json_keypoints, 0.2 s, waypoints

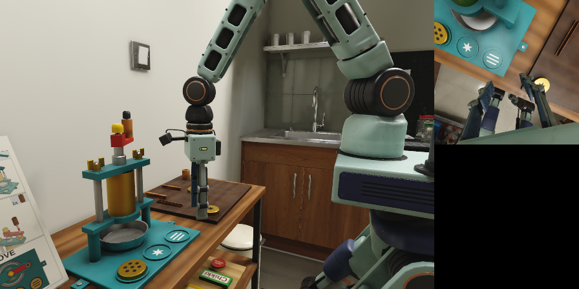R 401 190 77, 1 1 -100, 67 -74 0, 66. Base. Camera 78 727 339, 45 -88 -17, -89 -46 1
{"arm": {"points": [400.4, 189.4, 197.5, 372.2, 222.0, 77.5, 430.3, 158.4, 77.5]}, "base": [0.0, 0.0, 0.000]}

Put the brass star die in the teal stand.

{"arm": {"points": [409.4, 141.0, 198.5, 380.8, 172.7, 78.4, 438.4, 108.6, 78.6]}, "base": [0.0, 0.2, 0.000]}
